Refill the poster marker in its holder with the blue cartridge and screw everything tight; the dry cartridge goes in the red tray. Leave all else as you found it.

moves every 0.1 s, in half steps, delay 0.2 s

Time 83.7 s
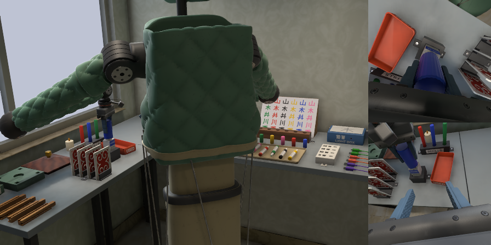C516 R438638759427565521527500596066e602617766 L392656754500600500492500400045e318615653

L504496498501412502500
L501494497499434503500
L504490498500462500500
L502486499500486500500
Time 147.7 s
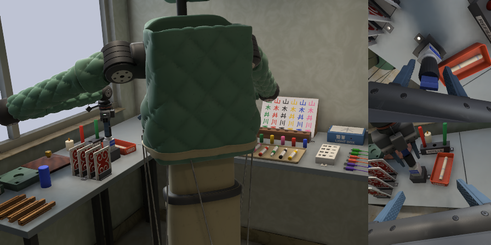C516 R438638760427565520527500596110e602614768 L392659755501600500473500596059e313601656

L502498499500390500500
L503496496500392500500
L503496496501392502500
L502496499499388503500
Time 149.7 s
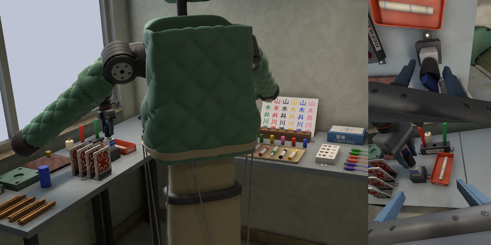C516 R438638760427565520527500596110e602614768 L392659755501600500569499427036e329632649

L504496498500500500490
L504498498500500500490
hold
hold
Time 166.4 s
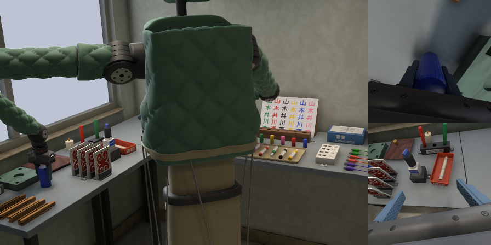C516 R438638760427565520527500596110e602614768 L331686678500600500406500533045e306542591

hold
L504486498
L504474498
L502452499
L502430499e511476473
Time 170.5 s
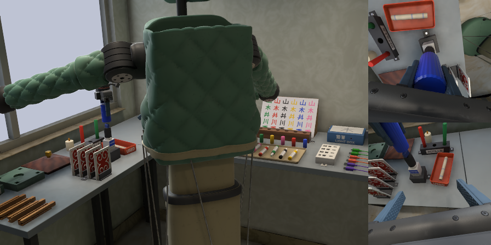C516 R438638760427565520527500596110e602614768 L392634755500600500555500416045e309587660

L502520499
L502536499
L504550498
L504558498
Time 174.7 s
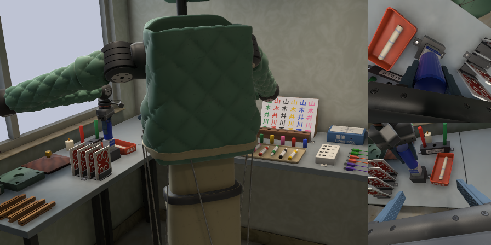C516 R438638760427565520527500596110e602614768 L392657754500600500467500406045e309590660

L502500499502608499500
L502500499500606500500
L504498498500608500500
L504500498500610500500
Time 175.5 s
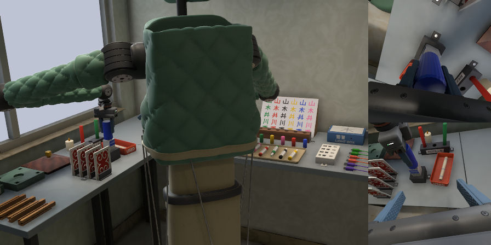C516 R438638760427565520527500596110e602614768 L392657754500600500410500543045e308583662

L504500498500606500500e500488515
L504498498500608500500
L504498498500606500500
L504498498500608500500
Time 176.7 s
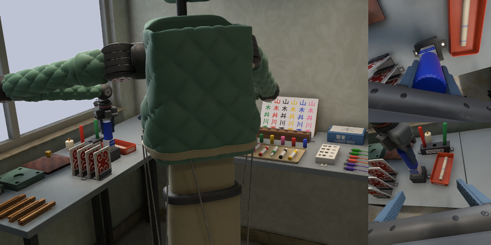C516 R438638760427565520527500596110e602614768 L392658755500600500592500540045e307577665

L502498499500604500500
L502498499500588500500
L502498499500562500525
L502498499500536500500
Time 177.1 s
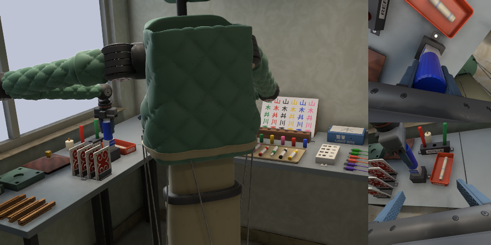C516 R438638760427565520527500596110e602614768 L392658755500600500590500457045e307574665

L504498498500516500500
hold
hold
hold
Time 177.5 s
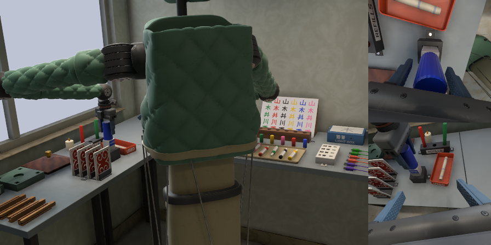C516 R438638760427565520527500596110e602614768 L392658755500600500578500438070e307574666

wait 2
L502496499500476500500e502498510
L502496499500448500500
L501496497500420500500
L503498496500400500500
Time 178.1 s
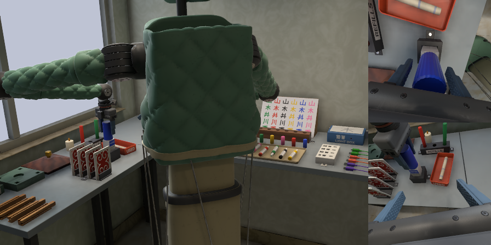C516 R438638760427565520527500596110e602614768 L392658755500600500582500443070e307573666

L502498499501392502500
L504498498499392503500e504514509
L504496498500390500500
L504496498500388500500
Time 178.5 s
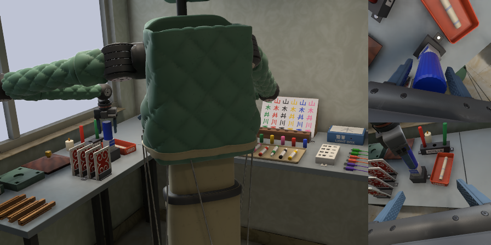C516 R438638760427565520527500596110e602614768 L392658755500600500599500516070e307576665

L501498497500390500500
L502498499500390500500e505512506
L502498499500390500500
L504496498500390500500
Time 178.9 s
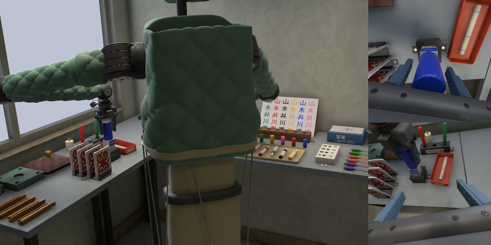C516 R438638760427565520527500596110e602614768 L392658754500600500556500583070e307579663

L503498496498388501500
L504496498498392501500e503512507
L502496499500388500500
L502496499501388502500
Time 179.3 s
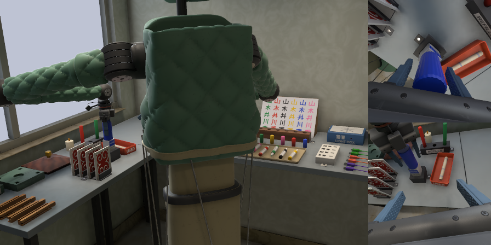C516 R438638760427565520527500596110e602614768 L392658754500600500479500598070e308581663

L503498496500390500500
L504496498500390500500
L502498499500390500500e505512506
L502496499500394500500
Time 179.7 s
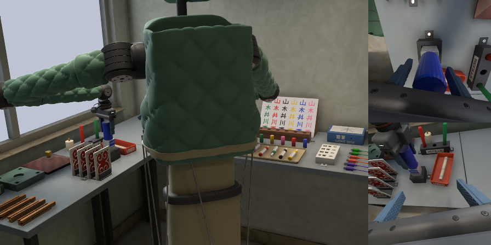C516 R438638760427565520527500596110e602614768 L392658754501600500414500551070e308585661

L504496498500414500500
L504498498498438501460
L502496499500462500460
L501498497500484500460
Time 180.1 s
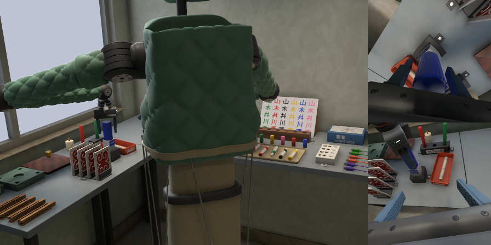C516 R438638760427565520527500596110e602614768 L392658755501600500401501485070e309586661

L503498496500496500460
L504498498500500500490
L504498498500500500490
L504498498500500500490
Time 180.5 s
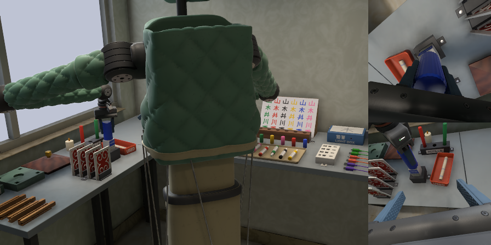C516 R438638760427565520527500596110e602614768 L392658754500600500404500473045e309587661

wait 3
L502498499500524500500
L502498499500550500500
L504498498500574500500
L504498498500594500500e500488513
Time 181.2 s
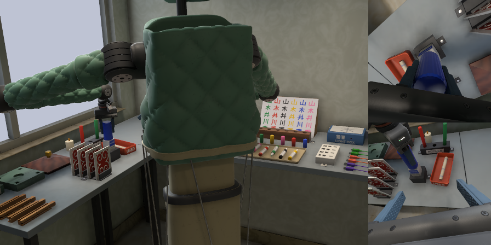C516 R438638760427565520527500596110e602614768 L392658755500600500401500484045e309586661

L504498498500604500500
L502498499500606500500
L501498497500604500500
L502498499500604500500
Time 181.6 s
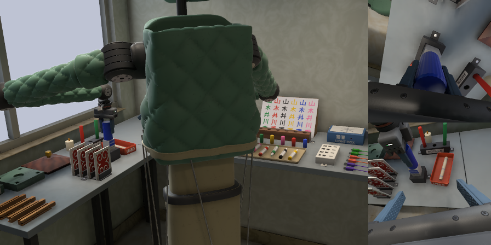C516 R438638760427565520527500596110e602614768 L392658755500600500413500550045e308584662

L504498498502604499500e500486513
L504498498502604499500
L502498499500604500500
L502498499500606500500
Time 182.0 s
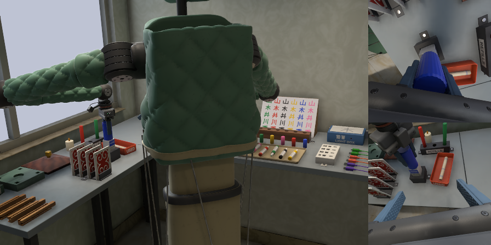C516 R438638760427565520527500596110e602614768 L392658754500600500472500596045e308581663

L502498499502604499500
L504498498502606499500e501490511
L504498498502606499500
L504498498502598499500
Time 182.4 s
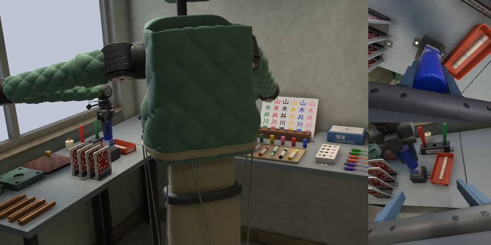C516 R438638760427565520527500596110e602614768 L392658754500600500547500588045e307579664

L502498499500580500500
L504496498500558500490
L504496498500534500490
L504496498500514500490
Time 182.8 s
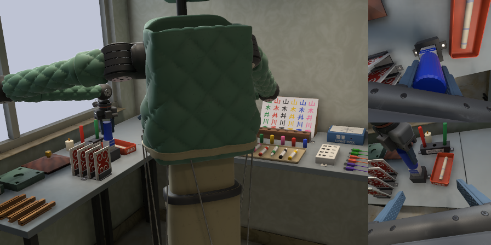C516 R438638760427565520527500596110e602614768 L392658755500600500589500546046e307577664

hold
hold
hold
hold
hold
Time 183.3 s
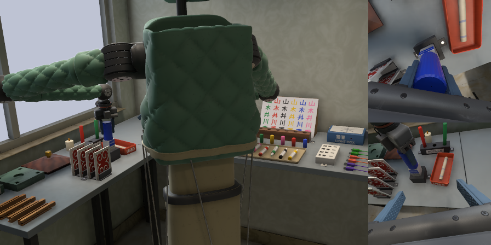C516 R438638760427565520527500596110e602614768 L392658754500600500592500538045e307577664

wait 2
L502496499500522500500e500494509
L502496499500542500500
L504496498500566500500
L503496496500578500500
L504496498502566499500
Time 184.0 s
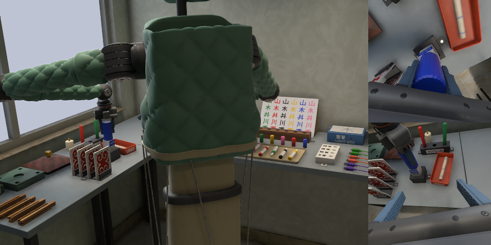C516 R438638760427565520527500596110e602614768 L392658755500600500599500515046e307576665

L504496498502546499500
L504498498500528500500
hold
hold
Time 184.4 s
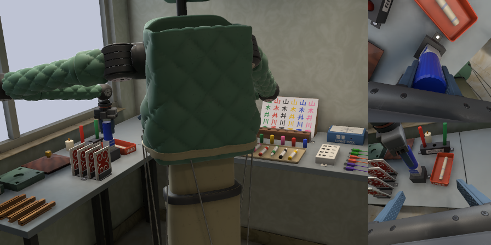C516 R438638760427565520527500596110e602614768 L392658755500600500599500483046e307575665

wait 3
L503498496500506500525
hold
hold
L502496499
hold
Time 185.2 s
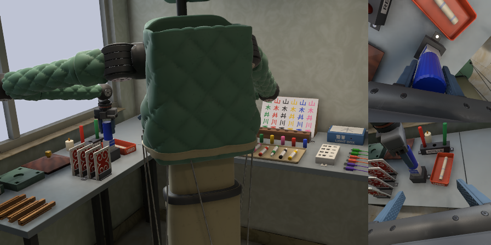C516 R438638760427565520527500596110e602614768 L392658754500600500598500482070e307575665

hold
L504490498
L504480498
L502460499500500500507
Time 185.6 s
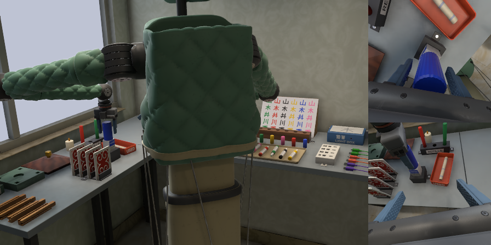C516 R438638760427565520527500596110e602614768 L392658755500600500598500480070e307575665

L501436497e497476504
L501412497500500500514e494464501
L502394499
L488398488500500500513
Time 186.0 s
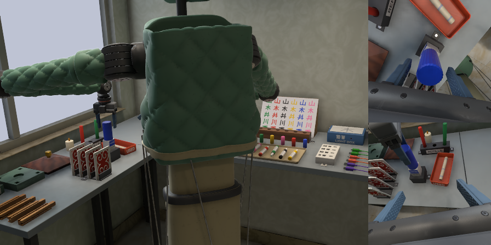C516 R438638760427565520527500596110e602614768 L392646754500600500598500480084e306569664

L466414470
L446444455500500500510
L436472448
L446492455498500501503
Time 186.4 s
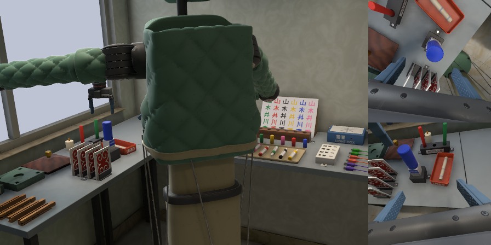C516 R438638760427565520527500596110e602614768 L385628749500600500598500480107e303562653

L463498469
L482498486
hold
L502498499
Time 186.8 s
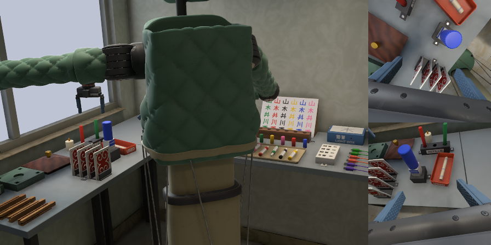C516 R438638759427565520527500596110e602614768 L376627743500600500598500480110e301561643

hold
hold
hold
hold
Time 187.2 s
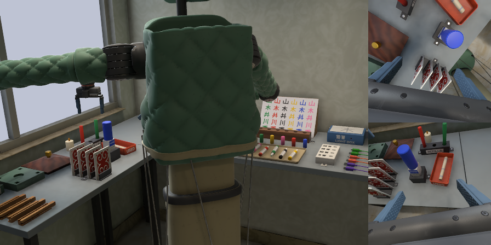C516 R438638760427565520527500596110e602614768 L376628743500600500598500480110e301560642

L503496496
hold
hold
hold
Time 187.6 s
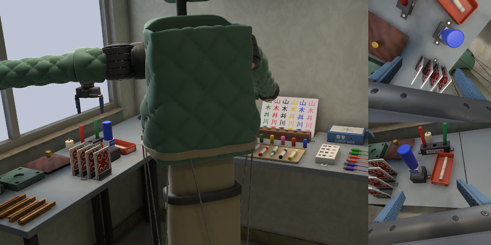C516 R438638759427565520527500596110e602614768 L375628742500600500598500480110e301560641

hold
hold
hold
hold
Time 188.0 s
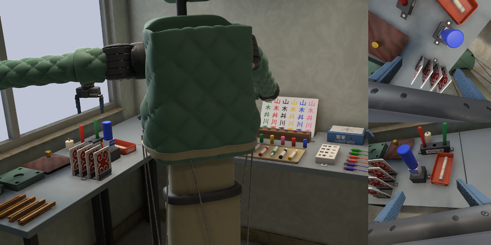C516 R438638760427565520527500596110e602614768 L376628742500600500598500480110e301560641

hold
hold
hold
hold
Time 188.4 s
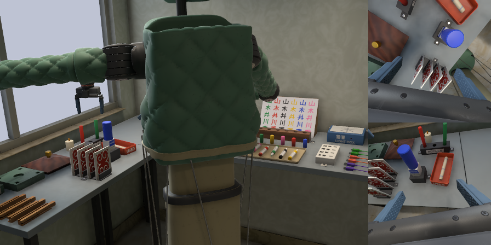C516 R438638760427565520527500596110e602614768 L375628742500600500598500480110e301560641

done
